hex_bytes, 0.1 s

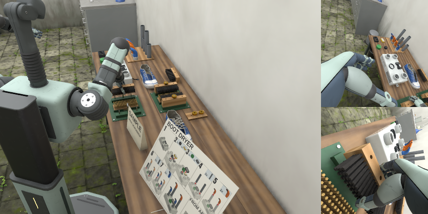R -228 870 1385, 31 95 5, -31 5 95, 64, tips 13 1 105, 17 79 107, 4 77 105, -10 77 102. L -651 518 1393, 90 42 11, 28 -38 -88, 81, tips 13 10 103, 18 -89 104, 3 -89 105, -11 -90 102. Base. Camera 967, 0 59 81, 100 -1 0

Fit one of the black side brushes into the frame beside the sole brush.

8197F985A800800800636800800800800800800800800800800800800800800800800800800000800800800800800800800800800800800800800800800
